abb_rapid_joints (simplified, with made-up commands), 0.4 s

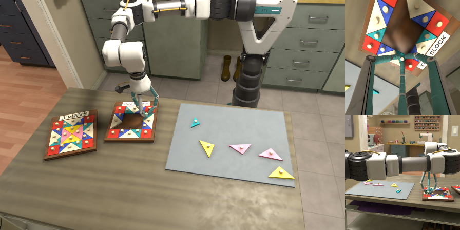R joints 103 75 -96 90 -88 92 7, 513 -441 30, 0 0 -100, -99 -16 0, 15, tips 0 -14 198, 12 7 198, -12 7 198. Torso joints 288. Base. Camera 1143 -126 758, -65 -21 -73, -23 97 -7
MoveAbsJ [103.4,74.5,-96.1,90.4,-88.1,92.1,6.7], v10, fine, tool0;
g_MoveTo 14.7;
Set_thumb [0.0,-14.3,198.1];
Set_index [11.8,6.7,198.2];
Set_middle [-11.6,6.8,198.2];
Set_torso [288.3];
Set_base [0.0,0.0,0.0];

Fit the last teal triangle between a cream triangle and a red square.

MoveAbsJ [105.2,73.5,-94.5,90.9,-87.3,95.4,5.2], v60, fine, tool0;
g_MoveTo 37.9;
Set_thumb [0.0,-24.8,199.5];
Set_index [22.8,12.7,199.2];
Set_middle [-22.6,13.8,199.2];
